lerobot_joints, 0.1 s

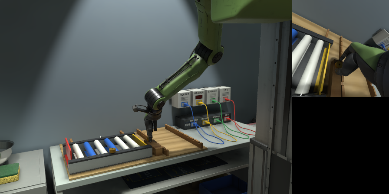R joints -34 40 90 -68 119, 167 -514 61, 0 0 -100, -16 -99 0, 18, tips 15 24 125, 15 71 125, 6 43 74, -10 40 66. Torso joints 925. Base. Camera 439 504 437, -24 -95 -18, -97 25 -3
{"j1.pos": -34.3, "j2.pos": 40.0, "j3.pos": 89.6, "j4.pos": -67.6, "j5.pos": 118.6, "grip.pos": 19, "thumb_x.pos": 14.9, "thumb_y.pos": 23.7, "thumb_z.pos": 124.7, "index_x.pos": 15.0, "index_y.pos": 70.9, "index_z.pos": 125.4, "middle_x.pos": 6.2, "middle_y.pos": 43.4, "middle_z.pos": 74.3, "ring_x.pos": -9.8, "ring_y.pos": 39.9, "ring_z.pos": 66.4, "t1.pos": 924.8, "forward.pos": 0.0, "left.pos": 0.0, "turn_left.pos": 0.0}

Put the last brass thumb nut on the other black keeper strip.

{"j1.pos": -34.1, "j2.pos": 39.7, "j3.pos": 89.3, "j4.pos": -67.7, "j5.pos": 118.7, "grip.pos": 11, "thumb_x.pos": 14.9, "thumb_y.pos": 30.1, "thumb_z.pos": 124.7, "index_x.pos": 15.0, "index_y.pos": 66.0, "index_z.pos": 125.4, "middle_x.pos": 6.2, "middle_y.pos": 43.5, "middle_z.pos": 74.5, "ring_x.pos": -9.8, "ring_y.pos": 40.0, "ring_z.pos": 66.6, "t1.pos": 924.8, "forward.pos": 0.0, "left.pos": 0.0, "turn_left.pos": 0.0}
